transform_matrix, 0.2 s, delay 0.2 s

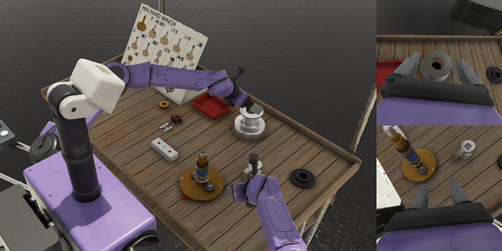R 466 -130 106, 30 59 -75, 89 -45 0, 54. L 769 111 143, 72 -14 -68, -19 -98 0, 94. Base. Camera -183 -618 1070, 50 56 -66, 75 -66 1
right matrix: 0.339 0.893 0.296 0.466 0.673 -0.450 0.587 -0.130 0.658 0.000 -0.753 0.106; gripper: 0.054
left matrix: 0.668 -0.189 0.720 0.769 -0.130 -0.982 -0.137 0.111 0.733 -0.002 -0.681 0.143; gripper: 0.094
base: 0.000 0.000 0.000

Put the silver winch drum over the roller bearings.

right matrix: 0.339 0.893 0.296 0.466 0.673 -0.450 0.587 -0.130 0.657 0.000 -0.754 0.106
left matrix: 0.668 -0.189 0.720 0.781 -0.130 -0.982 -0.137 0.108 0.733 -0.002 -0.680 0.110
